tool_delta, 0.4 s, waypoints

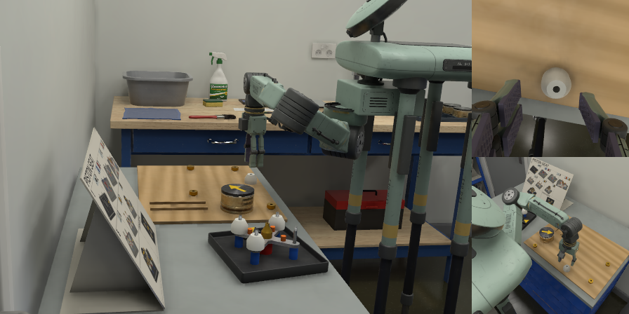R 76 473 1791, 1 100 -1, -37 1 93, 56. Base. Camera 1415, 1 25 97, 100 -5 0

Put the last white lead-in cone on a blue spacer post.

R497508559499500500500 B500500500
